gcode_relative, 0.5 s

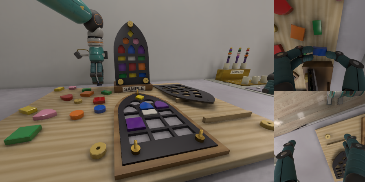R 375 -300 931, 0 0 -100, 0 100 0, 126, tips 0 -75 146, 12 74 147, -12 74 147. L 632 191 871, 0 0 -100, 98 22 0, 29, tips 0 24 130, 12 -22 130, -12 -22 131. Base. Camera 193 5 981, 95 5 -31, 6 -100 0

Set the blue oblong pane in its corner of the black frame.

T2 G91 G1 X-117.3 Y-45.8 Z12.5 A-0.1 B0.1 C-35.9 S14.0
T2 M100 (thumb) 0.0 -4.1 -1.8
T2 M100 (index) 0.0 2.4 -1.0
T2 M100 (middle) 0.0 1.4 -0.4
